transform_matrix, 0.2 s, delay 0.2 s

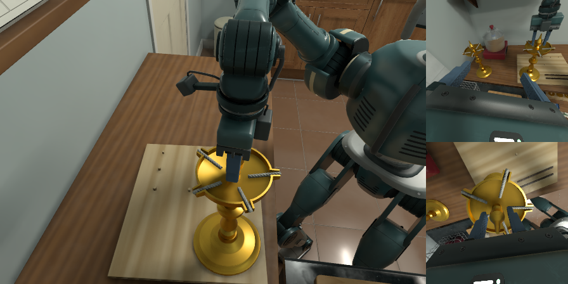R 507 -101 297, -1 -1 -100, -77 -64 1, 43. L 385 219 419, 82 -44 -37, -56 -74 -37, 110. Base. Camera 740 126 667, -45 -55 -70, -79 62 1
right matrix: 0.638 -0.770 -0.008 0.507 -0.770 -0.638 -0.010 -0.101 0.002 0.013 -1.000 0.297; gripper: 0.043
left matrix: 0.113 -0.564 0.818 0.385 -0.509 -0.740 -0.440 0.219 0.853 -0.367 -0.371 0.419; gripper: 0.110
base: 0.000 0.000 0.000

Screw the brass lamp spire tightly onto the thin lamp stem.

right matrix: 0.998 0.061 -0.007 0.507 0.061 -0.998 -0.008 -0.101 -0.008 0.008 -1.000 0.296
left matrix: 0.113 -0.564 0.818 0.385 -0.509 -0.740 -0.440 0.218 0.853 -0.367 -0.371 0.419
